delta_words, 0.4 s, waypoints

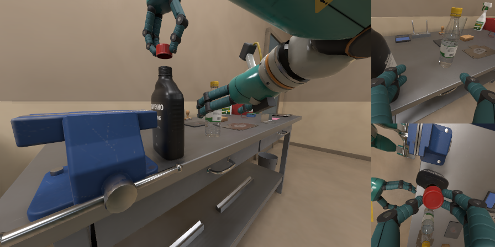R -50 -129 331, 0 100 0, -83 0 56, 30, tips 0 -25 145, 12 24 146, -12 20 146. L 95 21 321, -23 40 89, 97 1 25, 102, tips 0 60 145, 12 -59 147, -12 -59 147. Camera 140, 0 17 98, 100 0 0

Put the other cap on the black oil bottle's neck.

R right 2 down 30 near 1 tipaway 0 close 14t500521493i500482494m500483494 L right 0 open 1t500500500i500500500m500500500
